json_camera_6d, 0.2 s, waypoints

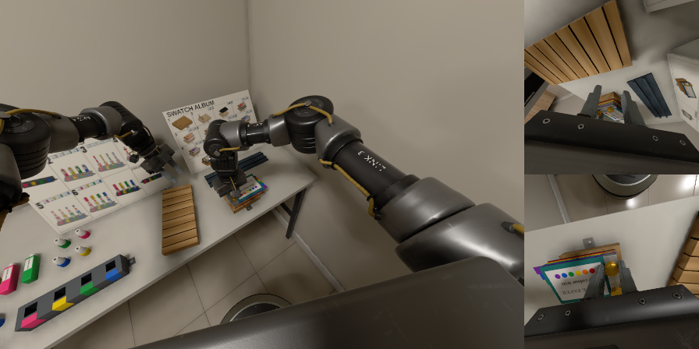R -113 90 688, 0 66 75, -80 46 -40, 24. L -336 6 693, 43 67 61, 24 -73 64, 36. Base. Head -12 49. Camera 1451, 0 -66 -75
{"right": {"position": [-0.113, 0.090, 0.688], "rotation": [0.605, 0.597, -0.527, -0.796, 0.456, -0.398], "gripper": 0.024}, "left": {"position": [-0.336, 0.006, 0.693], "rotation": [-0.872, 0.132, 0.472, 0.236, -0.731, 0.641], "gripper": 0.036}, "base": [0.000, 0.000, 0.000], "head": [-0.206, 0.850]}

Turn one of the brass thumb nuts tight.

{"right": {"position": [-0.113, 0.090, 0.689], "rotation": [0.896, 0.332, -0.294, -0.443, 0.674, -0.591], "gripper": 0.034}, "left": {"position": [-0.336, 0.006, 0.693], "rotation": [-0.872, 0.132, 0.472, 0.236, -0.730, 0.641], "gripper": 0.036}, "base": [-0.001, 0.000, 0.001], "head": [-0.199, 0.850]}
